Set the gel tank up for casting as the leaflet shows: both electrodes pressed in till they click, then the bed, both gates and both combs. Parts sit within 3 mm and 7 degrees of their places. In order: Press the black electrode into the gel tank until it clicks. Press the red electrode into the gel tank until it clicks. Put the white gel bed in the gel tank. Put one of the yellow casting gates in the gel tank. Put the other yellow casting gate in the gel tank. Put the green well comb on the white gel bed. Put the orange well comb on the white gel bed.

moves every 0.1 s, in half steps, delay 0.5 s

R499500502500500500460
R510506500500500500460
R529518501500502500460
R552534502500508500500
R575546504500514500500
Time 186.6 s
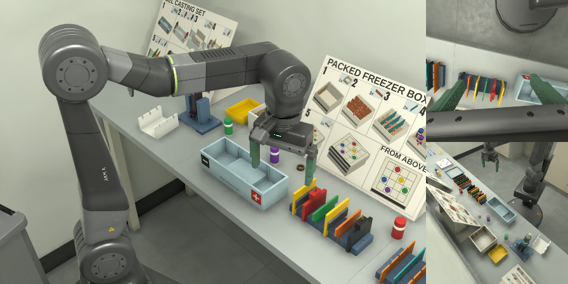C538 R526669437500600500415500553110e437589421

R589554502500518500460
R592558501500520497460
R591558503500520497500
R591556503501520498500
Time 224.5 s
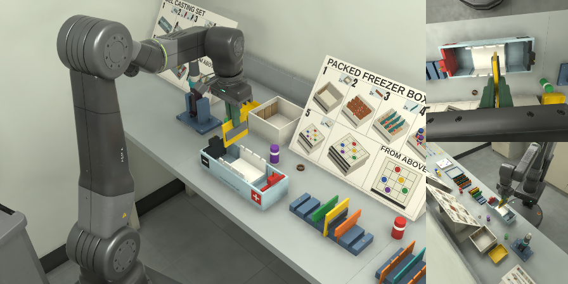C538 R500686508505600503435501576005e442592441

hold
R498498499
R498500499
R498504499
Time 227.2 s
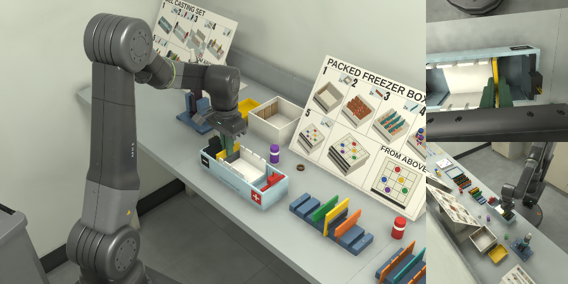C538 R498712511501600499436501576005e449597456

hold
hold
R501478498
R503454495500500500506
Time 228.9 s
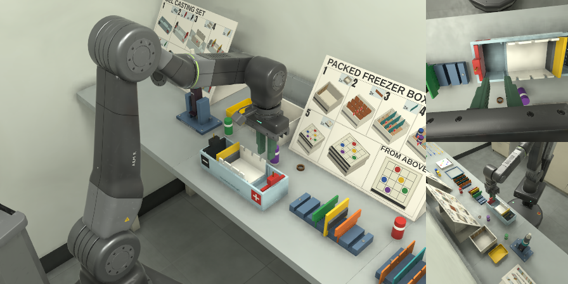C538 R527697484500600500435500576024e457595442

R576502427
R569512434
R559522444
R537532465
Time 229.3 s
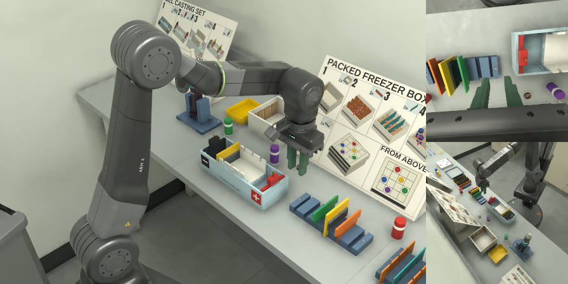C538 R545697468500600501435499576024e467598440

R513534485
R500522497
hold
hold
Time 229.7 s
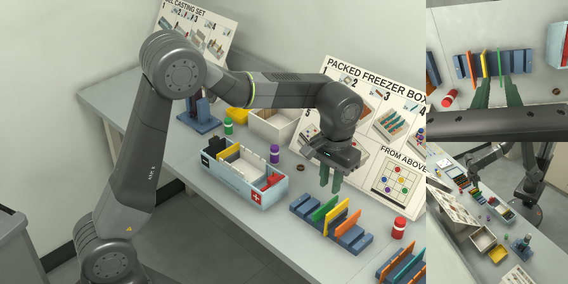C538 R561700453500600500435499576024e478602437

hold
hold
R496518499500498500500
R496536499
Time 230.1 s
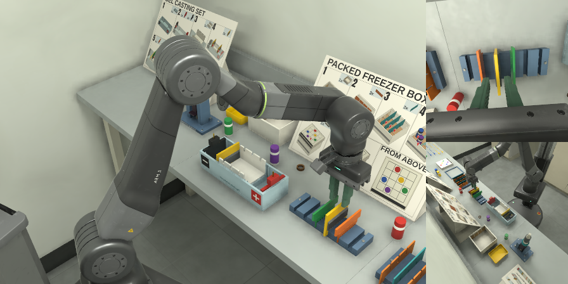C538 R563705451500600500435500576024e481604437

R496538499
R496530499
R497516500
R497504500
hold
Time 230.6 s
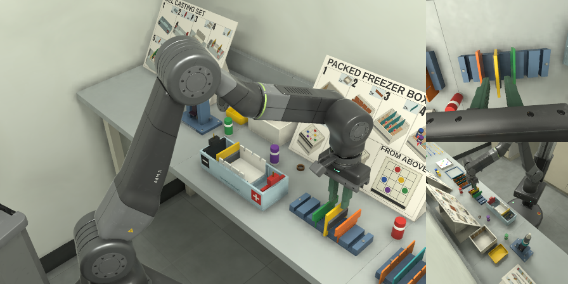C538 R563709451500600500435500576024e483605438

R498498499500500500476
R498498499
hold
hold
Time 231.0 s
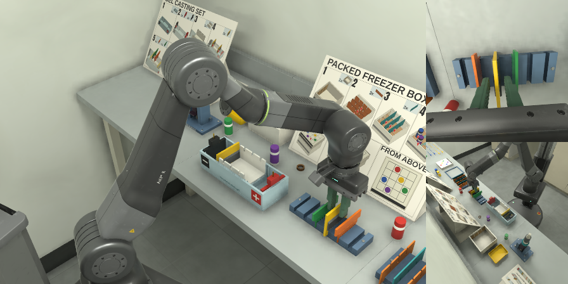C538 R562713451500600500435500576024e484606439

hold
hold
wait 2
R497478500
R497452500
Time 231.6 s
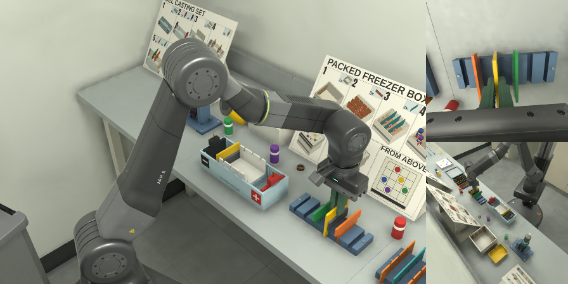C538 R562714451500600500435500576005e484606439

R496424499
R490404503
R477398515501500498500
R461408531
R439432548501500498500
R423456561501500498500
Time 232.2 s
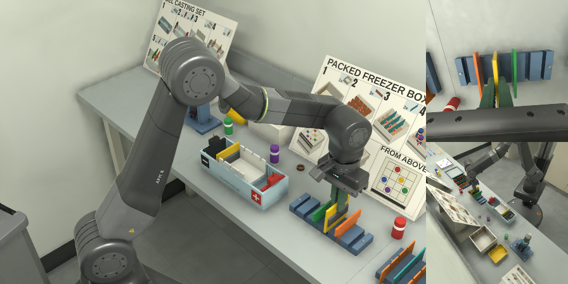C538 R562707451500600500435500576005e481604437

R415478565501500498500
R414492567503500500500
R414498569503500500500
R413500571501500498500
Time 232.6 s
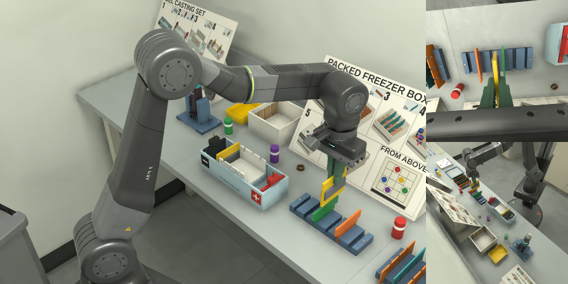C538 R556686456501600501435500576005e468597436

R412502570502500497500
R418506564
R435530550503500500500
R457556533
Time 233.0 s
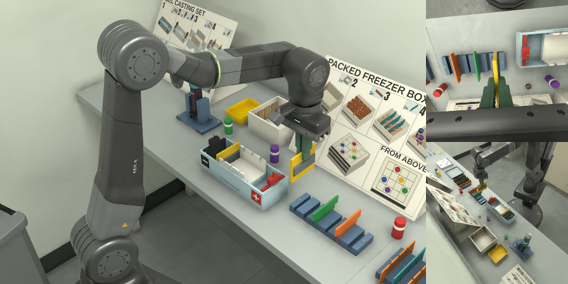C538 R538683471502600502435500576005e455593436

R478558517
R492544504
R498522499
R500506497
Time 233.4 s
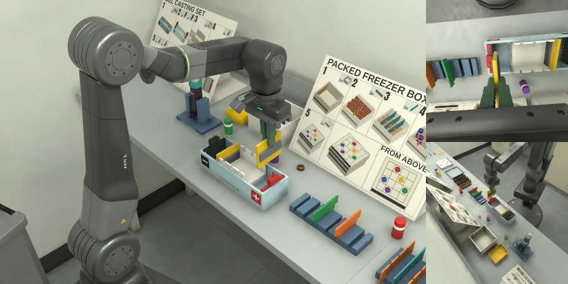C538 R520684485505600502435501576005e446591436

hold
hold
R502504501501500498500
R502510501
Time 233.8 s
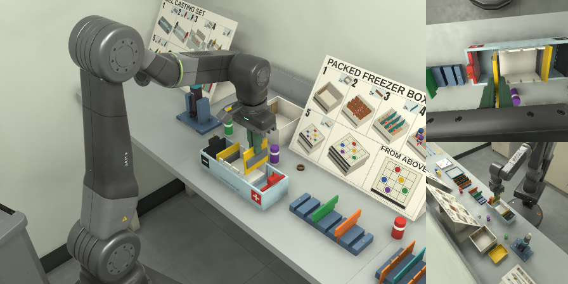C538 R516695489504600503435500576005e448592439

R500512500
R498510499
R497508498
R495506497
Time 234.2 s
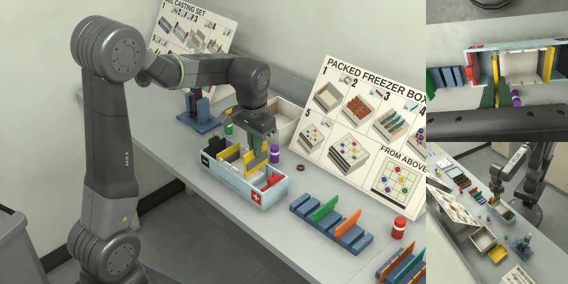C538 R516696489505600503435500576005e448592439

R498508499498500503500
R502514501497500505500
R503528502494500505500
R503538502495500504500
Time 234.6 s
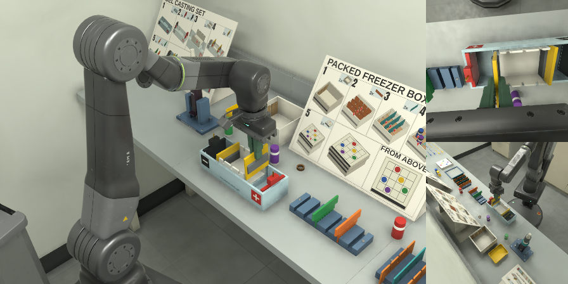C538 R516699489505600504435500576005e449593440

R502544501
R500544500
R498530499
R498514499
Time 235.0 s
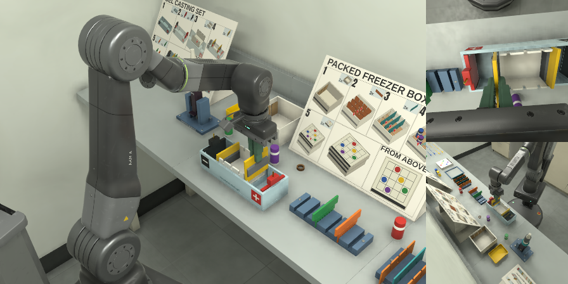C538 R517702489502600501435501576005e452594443

R498504499
hold
hold
R498500499500500500515
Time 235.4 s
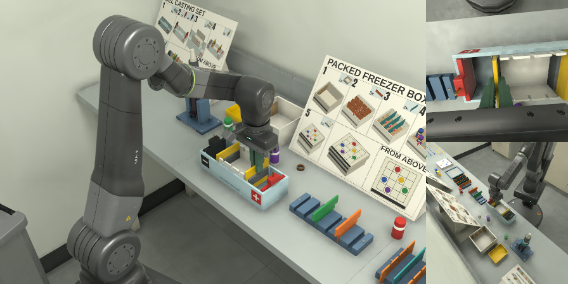C538 R517712489501600500435501576005e456596448

R498500499500500500513
hold
hold
hold
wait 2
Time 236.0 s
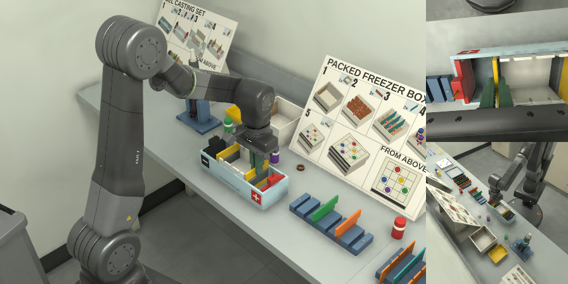C538 R517712489501600499435501576005e457597448

hold
R500478500500500500506
R502454497
R517434483
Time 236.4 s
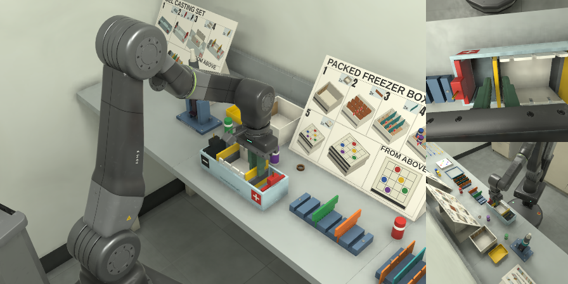C538 R517712489501600499435501576018e456597448

R537430468
R562450451
R578480438
R584496432502500501500
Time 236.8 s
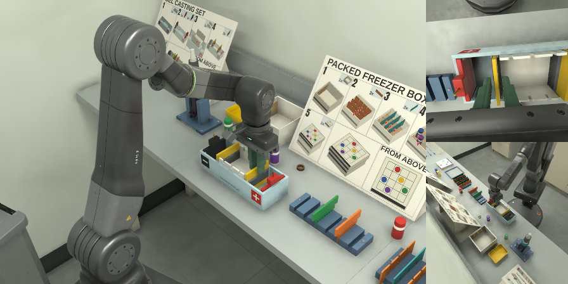C538 R517707489501600499435501576024e455595446

R586500431
R586500431
R582506433
R570526442
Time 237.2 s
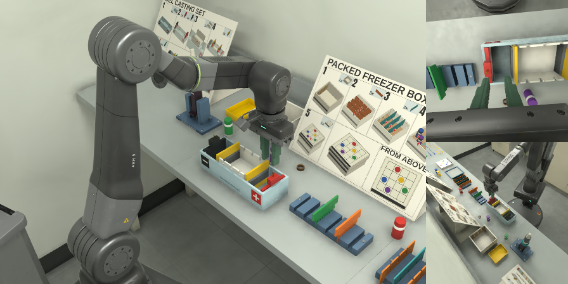C538 R530697479500600500435500576024e457595441

R555546453
R531550473
R511542491
R500522500
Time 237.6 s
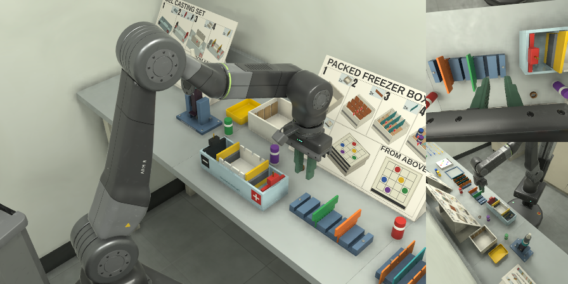C538 R549698464500600501435499576024e469599439

R497506500
hold
hold
R497510498
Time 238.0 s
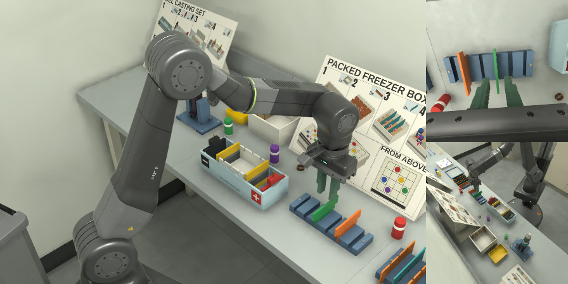C538 R557708458500600501435499576024e478603440

R497522498
R496530499497500500500
R496532499
R497526500
R498518499
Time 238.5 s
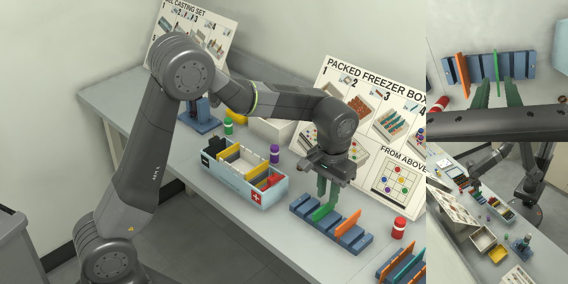C538 R557709458500600501435500576024e479604440

R498508499
hold
R496498499
R496498499501500498476
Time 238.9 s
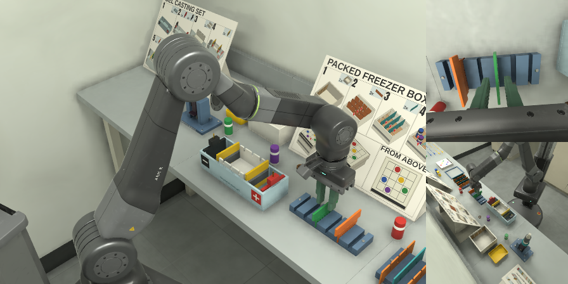C538 R557716457500600499435500576024e482606442

hold
hold
hold
hold
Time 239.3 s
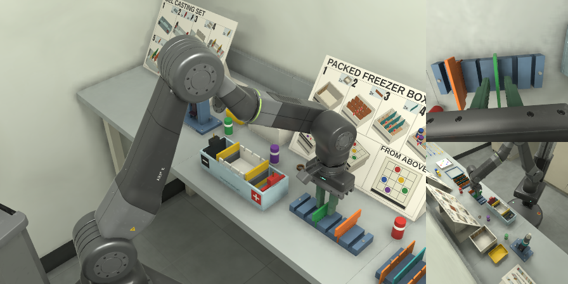C538 R557718457500600499435500576024e483606442

hold
hold
hold
R498480499
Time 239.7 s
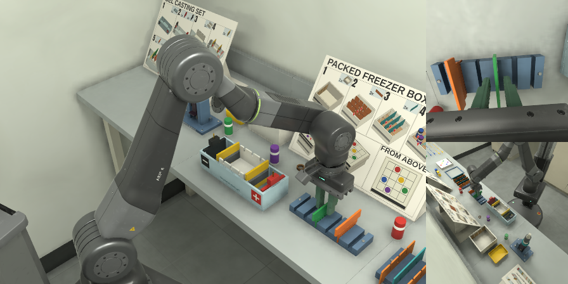C538 R557718457500600500435500576005e482606442

R497456500
R492428504
R485412511
R471408524
R456414535
R443430550501500498500
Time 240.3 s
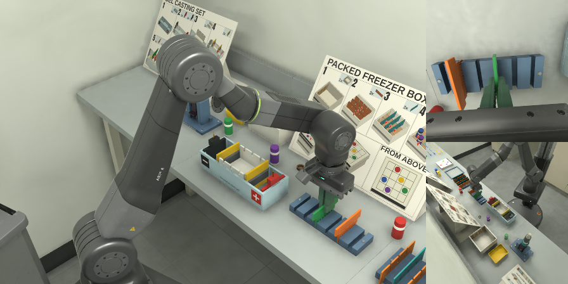C538 R557715457500600500435500576004e480604441

R431450559
R423470563
R420484566503500500500
R420494568
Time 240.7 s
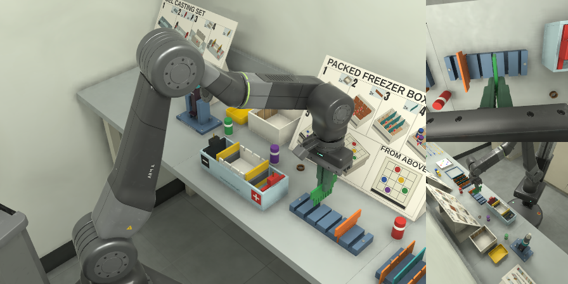C538 R553697461501600500435501576004e469598439

R420498568
R420500568
R420500568503500500500
R420500568
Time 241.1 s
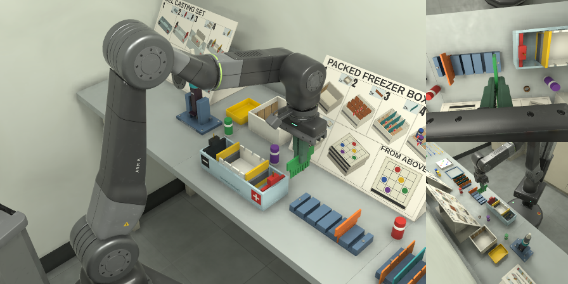C538 R538687474502600500435501576004e457594438

R421504567501500498500
R432520558
R446538545
R467544526
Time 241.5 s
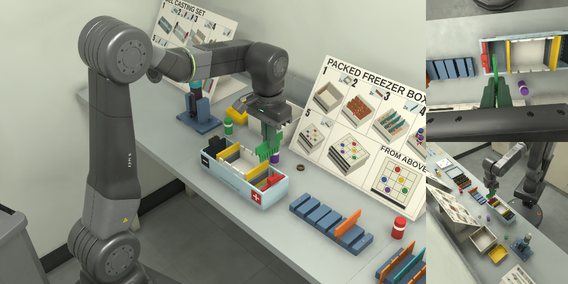C538 R520687490502600501435501576004e448592439

R487538508502500501500
R497522500
hold
hold
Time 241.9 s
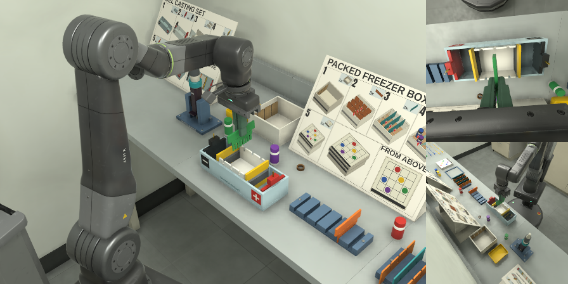C538 R504690503504600501435502576004e444593443

hold
hold
R501524498501500498500
R502546497502498497500
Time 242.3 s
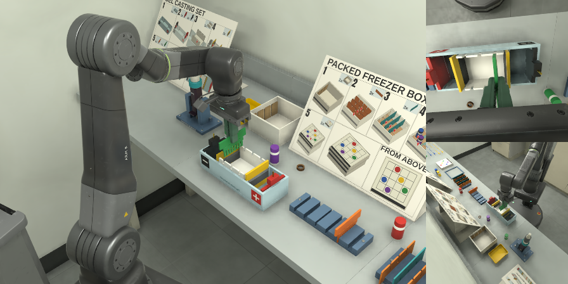C538 R502697506503600502435501576004e445593445

R503542500
R502526501
R500516500
R498512499
R498506496
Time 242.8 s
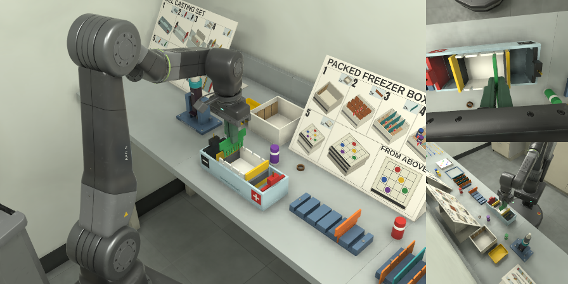C538 R502701506504600502435501576004e446594447

R498506496
R498508499498500503500
R500512500495500507500
R500512500495500507500
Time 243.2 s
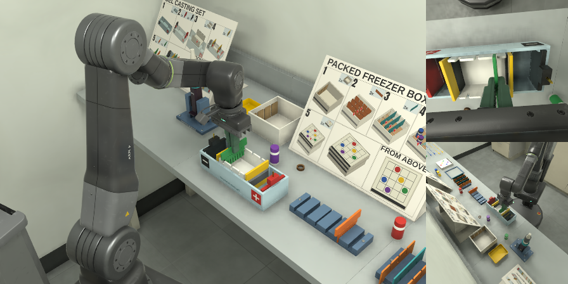C538 R502707506505600503435501576004e448595449

R500512500495500504500
R500508500
hold
hold
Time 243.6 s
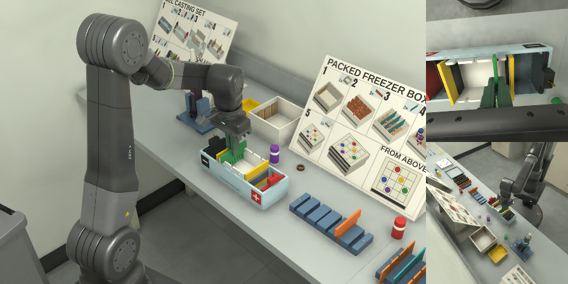C538 R502709506503600502435501576004e449596451

R500502497500500500515
R500502497500500500513
hold
hold
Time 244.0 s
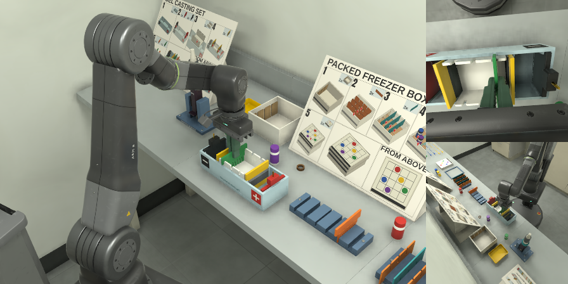C538 R502710506501600499435501576004e450597453

hold
hold
hold
hold
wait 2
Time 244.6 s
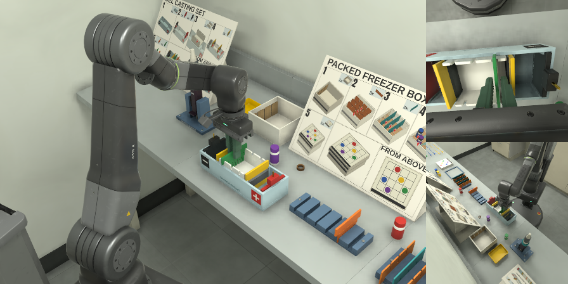C538 R502711506501600499435501576017e451597453

R498480499
R502458497500500500507
R512440486
R527436472
R548454453
R567480437
R574494430
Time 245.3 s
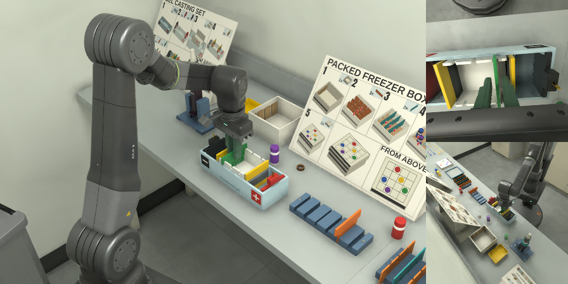C538 R502708506501600499435501576017e449596451

R574498430500500500500
R573500431
R571500430500500500500
R572500429
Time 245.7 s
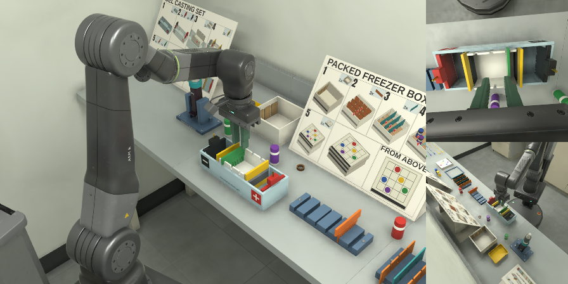C538 R511697498500600499435501576024e450594444

R574500430
R574500430
R571500430
R571498430
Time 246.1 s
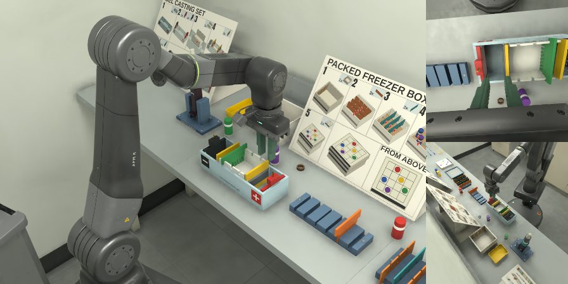C538 R527697483500600500435500576024e457595442

R573498431
R573502431500502500500
R570508432
R558530443
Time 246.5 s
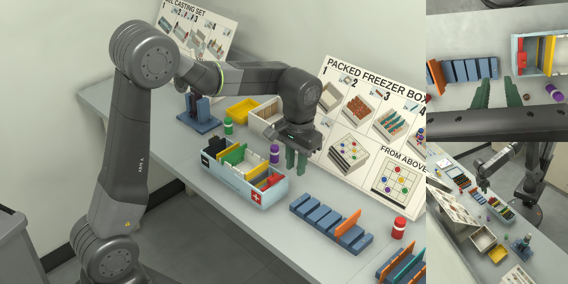C538 R544697468500600500435500576024e467598439

R542548458
R521548478
R506538492
R498520499
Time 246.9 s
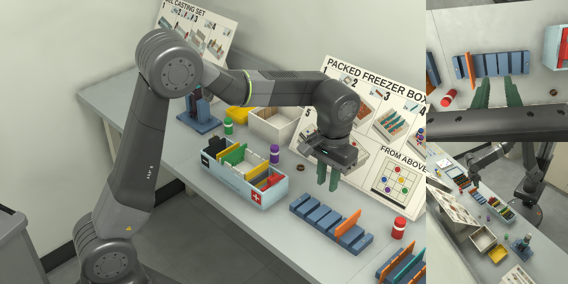C538 R560698452499600500435499576024e479602436

hold
hold
hold
hold
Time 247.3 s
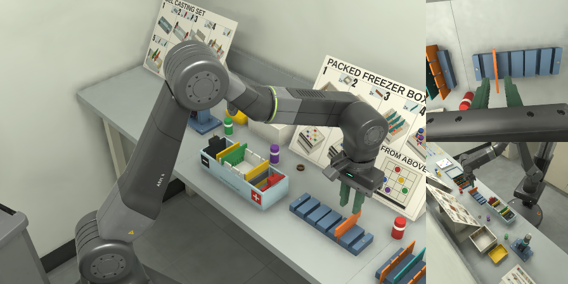C538 R568707445499600500435499576024e486607436

R497510498
R497522498501500498500
R498530499
R497532500
R497526500
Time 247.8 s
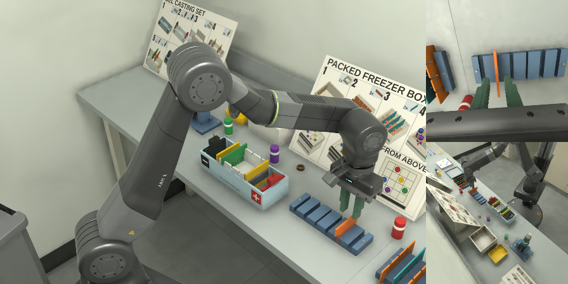C538 R568709445499600500435500576024e487607436

R497518500
R498508499
hold
hold
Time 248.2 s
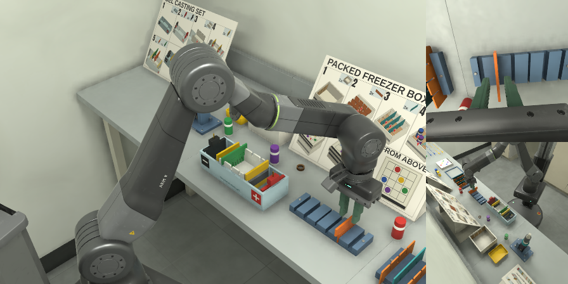C538 R568714444500600500435500576024e489609436

R496498499498500499476
hold
hold
R498498499
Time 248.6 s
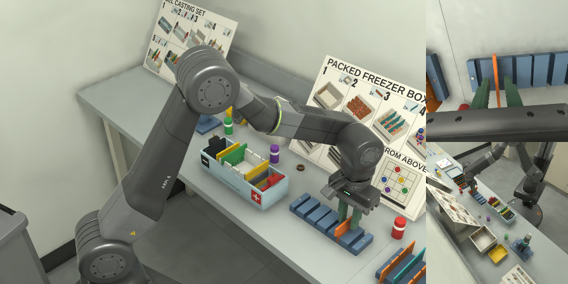C538 R568718444500600500435500576024e490609437

hold
hold
hold
hold
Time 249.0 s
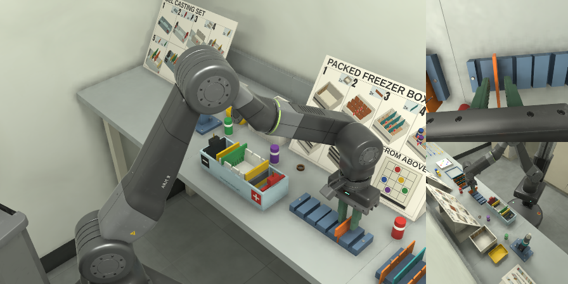C538 R568718444500600500435500576022e490609437

R498480499
R497458500
R492432504
R486414510501500498500
R472408522
